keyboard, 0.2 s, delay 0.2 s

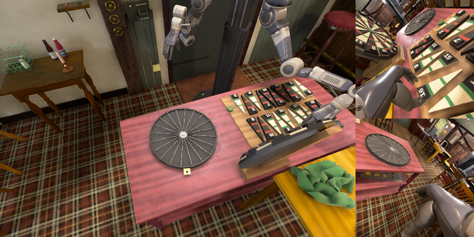R -44 702 1020, 0 100 0, -50 0 -86, 96, tips 15 -12 123, 21 106 124, 4 106 125, -13 107 122, -28 104 102. L 696 817 538, -1 100 0, 92 1 40, 40, tips 15 -19 125, 23 -74 126, 6 -74 126, -10 -40 66, -22 -39 60. Base. Camera 887, -2 82 58, 100 3 0

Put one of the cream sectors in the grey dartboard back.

L> d1 f1 x1
